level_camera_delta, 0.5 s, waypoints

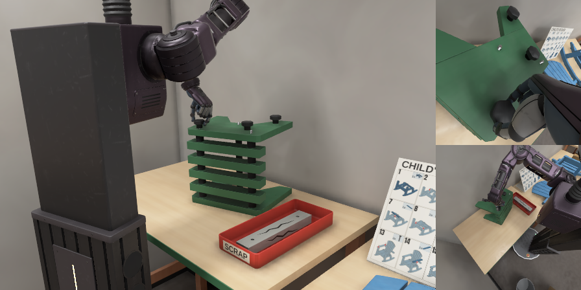R -73 247 1263, -25 96 10, 90 27 -35, 19, tips 13 17 104, 13 61 105, 5 38 52, -8 36 47, -18 35 43. Base. Camera 1290, -1 26 97, 100 4 0

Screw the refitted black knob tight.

R500499501499539499485t503514497i502486497m500500500r500500500l500500500 B500500500
